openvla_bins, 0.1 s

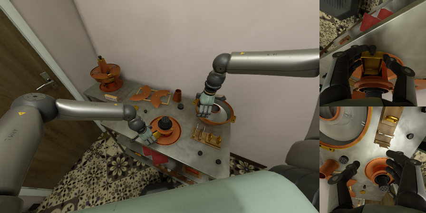R 256 23 667, -1 66 75, -11 75 -66, 64, tips 0 -41 145, 23 40 147, 0 40 146, -23 39 146. L -67 211 722, 23 55 80, -53 -62 58, 50, tips 0 33 145, 23 -19 144, 0 -35 147, -23 -34 147. Base. Head -10 48. Camera 729, 0 -66 -75

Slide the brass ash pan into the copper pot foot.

128 128 128 128 128 128 130 128 128 128 128 128 128 128 128 128 128 128 128 128 127 129 129 126 127 71 128 128 128 128 128 128 128 128 128 128 128 128 128 128 128 128 128
